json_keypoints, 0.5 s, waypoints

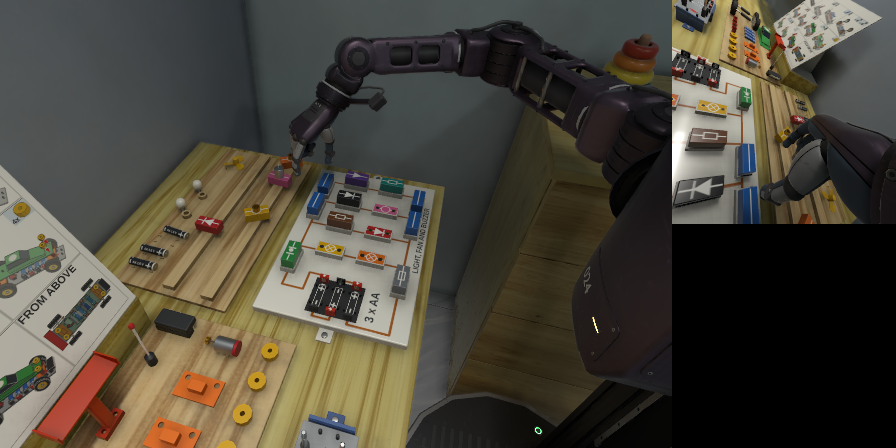R 536 -262 106, 0 0 -100, 62 78 0, 37, tips 13 5 105, 12 73 105, 5 36 62, -8 34 56, -18 33 50. Base. Camera 324 335 568, 19 -69 -70, -96 -28 2
{"arm": {"points": [536.2, -261.8, 226.3, 518.6, -283.9, 106.3, 553.8, -239.7, 106.3], "thumb": [12.7, 5.4, 104.9], "index": [12.4, 72.7, 105.5], "middle": [5.2, 36.3, 62.0], "ring": [-8.3, 33.7, 55.7], "little": [-18.2, 32.7, 50.1]}, "base": [0.0, 0.0, 0.000]}

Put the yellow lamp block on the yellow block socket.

{"arm": {"points": [622.5, -183.4, 186.0, 598.4, -198.0, 66.0, 646.5, -167.5, 66.1], "thumb": [12.1, 4.7, 104.5], "middle": [5.2, 36.8, 62.3], "ring": [-8.3, 34.2, 55.5], "little": [-18.0, 32.7, 50.1]}, "base": [0.0, -0.1, 0.000]}
